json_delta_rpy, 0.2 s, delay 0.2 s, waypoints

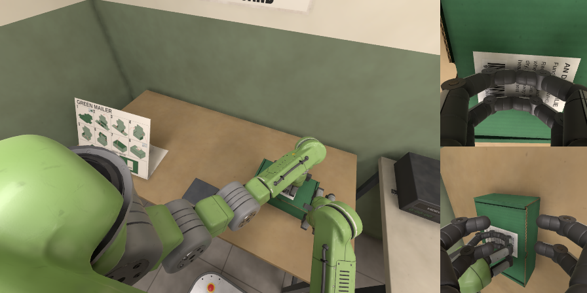R 487 -111 166, 53 -1 -84, -84 0 -53, 50, tips 18 -33 132, 18 33 132, -18 33 132, -18 -33 132. L 578 -12 78, 0 0 -100, 100 1 0, 0, tips 18 7 129, 18 -3 129, -18 -5 130, -18 5 129. Base. Camera 99 38 814, 55 33 -77, 51 -86 0

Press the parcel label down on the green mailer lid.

{"right": {"position": {"x": -0.1, "y": -0.4, "z": 0.1}, "grip": 0.39, "thumb": {"thumb_x": 0.0, "thumb_y": 0.9, "thumb_z": -0.2}, "index": {"index_x": 0.0, "index_y": 0.3, "index_z": 0.1}, "middle": {"middle_x": 0.0, "middle_y": 0.3, "middle_z": 0.1}, "ring": {"ring_x": 0.0, "ring_y": -0.3, "ring_z": 0.1}}, "left": {"position": {"x": -7.0, "y": 0.5, "z": 14.8}, "rotation": {"roll": -0.1, "pitch": 0.7, "yaw": 0.0}, "thumb": {"thumb_x": 0.0, "thumb_y": 1.2, "thumb_z": -0.6}, "index": {"index_x": 0.0, "index_y": 0.4, "index_z": -1.3}, "middle": {"middle_x": 0.0, "middle_y": 2.2, "middle_z": -2.1}, "ring": {"ring_x": 0.0, "ring_y": -1.2, "ring_z": -2.2}}, "base": {"forward": -0.2, "left": 0.2, "turn_left": 0.0}}
